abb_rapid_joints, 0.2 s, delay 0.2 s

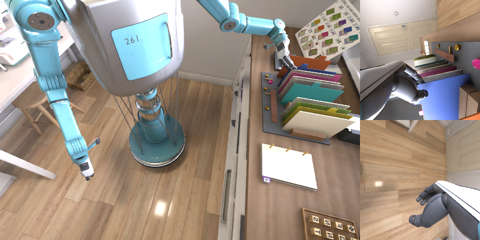R joints -23 18 7 80 2 -48 7, 144 -444 619, -51 -20 -84, 86 -24 -46, 40, tips 15 19 125, 21 74 125, 4 75 126. L joints 9 42 48 43 95 -77 -158, 394 660 898, 79 30 -53, -44 88 -16, 11, tips 15 -34 124, 21 -60 125, 3 -61 126. Torso joints 380. Base. Camera 630 -209 1464, -45 31 -84, 58 82 0
T_ROB_R: MoveAbsJ [-22.7,18.2,7.0,80.0,1.7,-48.0,6.8], vmax, fine, tool0;
T_ROB_R: g_MoveTo 40.0;
T_ROB_R: Set_thumb [14.9,19.4,124.6];
T_ROB_R: Set_index [21.1,74.2,125.3];
T_ROB_R: Set_middle [4.1,74.5,125.6];
T_ROB_L: MoveAbsJ [9.0,41.8,48.4,42.6,95.1,-77.4,-158.0], vmax, fine, tool0;
T_ROB_L: g_MoveTo 11.3;
T_ROB_L: Set_thumb [14.9,-33.8,124.2];
T_ROB_L: Set_index [20.8,-59.6,125.5];
T_ROB_L: Set_middle [3.3,-60.6,125.7];
Set_torso [379.6];
Set_base [0.0,0.0,0.0];

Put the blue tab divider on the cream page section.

T_ROB_R: MoveAbsJ [-22.8,18.2,7.0,80.1,1.8,-48.0,6.8], vmax, fine, tool0;
T_ROB_R: g_MoveTo 40.5;
T_ROB_R: Set_thumb [14.9,18.8,124.9];
T_ROB_R: Set_index [21.1,73.9,126.0];
T_ROB_R: Set_middle [4.2,74.7,125.6];
T_ROB_L: MoveAbsJ [9.1,41.8,48.2,42.3,94.7,-77.1,-158.1], vmax, fine, tool0;
T_ROB_L: g_MoveTo 0.0;
T_ROB_L: Set_thumb [15.5,-41.3,124.2];
T_ROB_L: Set_index [20.9,-50.6,125.6];
T_ROB_L: Set_middle [4.1,-50.8,125.5];
